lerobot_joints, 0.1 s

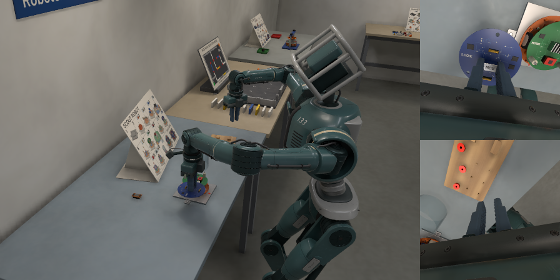R joints 117 83 -111 118 -84 94 89, 360 -382 1022, -1 0 -100, -82 -58 1, 16. L joints 103 29 -110 88 -78 78 40, 505 136 971, -1 0 -100, -27 -96 0, 21. Torso joints 413. Base. Camera 379 1327 1819, 5 -88 -48, -100 -7 4
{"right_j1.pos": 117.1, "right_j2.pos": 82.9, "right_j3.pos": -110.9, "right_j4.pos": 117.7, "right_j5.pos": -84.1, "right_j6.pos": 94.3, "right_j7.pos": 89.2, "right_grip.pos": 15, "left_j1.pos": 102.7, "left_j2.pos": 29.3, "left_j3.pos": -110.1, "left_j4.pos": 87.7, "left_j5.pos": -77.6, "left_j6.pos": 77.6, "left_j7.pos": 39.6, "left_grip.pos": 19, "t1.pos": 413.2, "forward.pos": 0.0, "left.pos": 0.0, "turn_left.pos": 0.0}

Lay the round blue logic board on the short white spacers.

{"right_j1.pos": 117.0, "right_j2.pos": 82.9, "right_j3.pos": -111.0, "right_j4.pos": 117.8, "right_j5.pos": -84.1, "right_j6.pos": 94.2, "right_j7.pos": 89.2, "right_grip.pos": 15, "left_j1.pos": 101.8, "left_j2.pos": 21.6, "left_j3.pos": -108.4, "left_j4.pos": 83.6, "left_j5.pos": -76.8, "left_j6.pos": 78.1, "left_j7.pos": 43.4, "left_grip.pos": 0, "t1.pos": 414.2, "forward.pos": 0.0, "left.pos": -0.1, "turn_left.pos": 0.0}
